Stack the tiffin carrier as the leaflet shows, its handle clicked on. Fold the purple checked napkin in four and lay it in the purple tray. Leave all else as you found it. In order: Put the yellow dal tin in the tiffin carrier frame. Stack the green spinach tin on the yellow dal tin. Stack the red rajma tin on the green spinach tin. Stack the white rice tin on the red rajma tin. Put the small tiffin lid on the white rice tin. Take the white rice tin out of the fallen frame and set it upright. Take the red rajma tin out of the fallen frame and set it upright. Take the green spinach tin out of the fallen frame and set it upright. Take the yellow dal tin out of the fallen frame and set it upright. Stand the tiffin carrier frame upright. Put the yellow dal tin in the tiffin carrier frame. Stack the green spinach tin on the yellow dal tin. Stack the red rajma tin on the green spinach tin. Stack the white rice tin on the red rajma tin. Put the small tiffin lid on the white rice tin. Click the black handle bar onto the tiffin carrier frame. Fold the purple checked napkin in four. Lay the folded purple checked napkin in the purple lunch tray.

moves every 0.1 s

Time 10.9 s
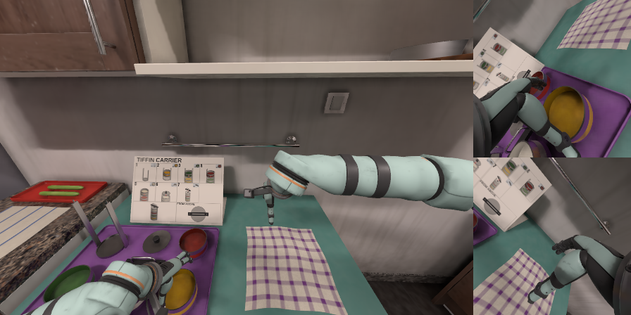C525 R524582338500600500503500600081t513490603i518589604m503590605e594533289 L459628310500600500470500404080t513528593i518395594m503394595e386600256

L500513499t500498502i500505504m500505504
L501506499m500504503
Lt500500499
L500499499t500497501
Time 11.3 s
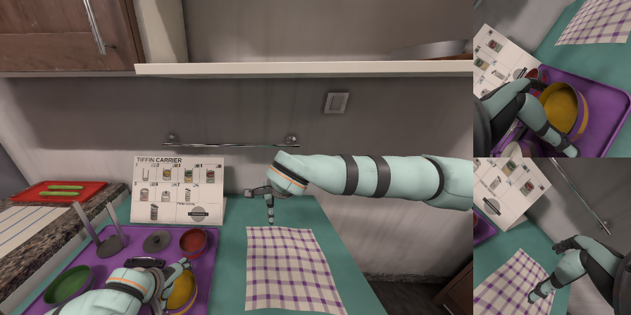C525 R524582338500600500503500600081t513490603i518589604m503590605e594533289 L459632310500600500470500404080t513524595i518400598m503399599e387602254

Lt500496503i500503502m500504502
Lt500496503i500506503m500505503
Lt500496503i500506504m500505503
Lt500496502i500501500m500505503
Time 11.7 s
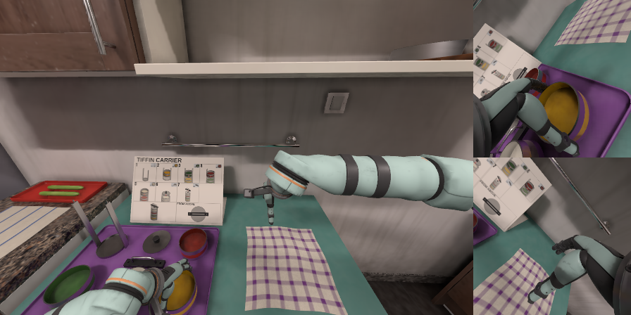C525 R524582338500600500503500600081t513490603i518589604m503590605e594533289 L459632310500600500470500404080t513520598i518404600m503404602e387602254

Lt500496502m500505503
Lt500502499m500505503
Lt500502499m500500499
Lt500492503i500506503m500503500
Lt500481506i500512504m500506500
